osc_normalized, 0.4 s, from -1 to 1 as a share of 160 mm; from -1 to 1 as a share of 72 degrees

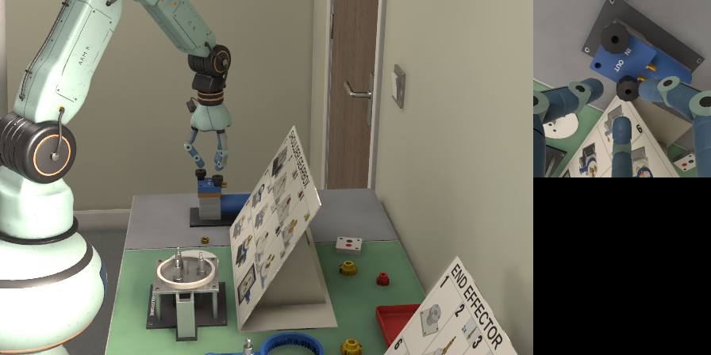R 405 193 156, 0 0 -100, 96 -29 0, 35, tips 0 -27 146, 22 12 146, -22 13 146. Base. Camera -162 -1460 878, 36 84 -40, 92 -39 0

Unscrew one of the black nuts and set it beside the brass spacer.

[0.041, -0.050, -0.186, 0.001, 0.002, -0.021, 0.44, 0.000, 0.000, 0.000, 0.000, 0.000, 0.000, 0.000, 0.000, 0.000, 0.000, 0.000, 0.000]
